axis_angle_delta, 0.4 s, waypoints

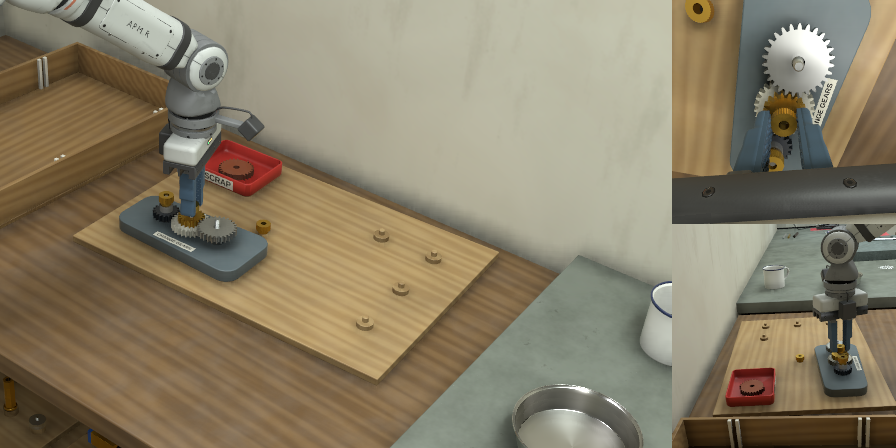R 598 -126 82, 0 0 -100, -94 -34 0, 21. Base. Camera -466 -998 948, 72 43 -54, 55 -83 9

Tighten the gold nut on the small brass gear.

position: 0.0 0.0 0.0; rotation: 0.00 0.01 -1.00 51.1; gripper: 1.0
base: 0.0 0.0 0.0
